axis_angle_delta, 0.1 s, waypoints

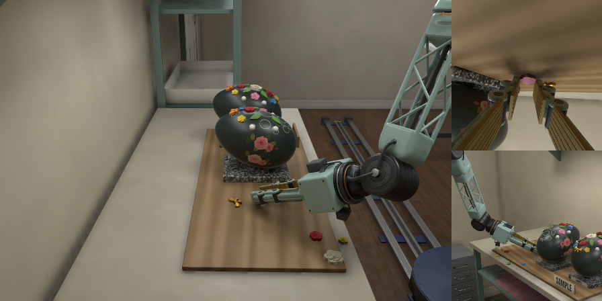R 903 371 902, 68 -57 -47, 64 77 0, 27. Base. Camera 965 1257 1446, 4 -90 -43, -100 -4 -1

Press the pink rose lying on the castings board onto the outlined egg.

position: -1.5 2.1 4.2; rotation: 0.70 -0.63 -0.35 13.5; gripper: 2.2
base: 0.0 0.0 0.0
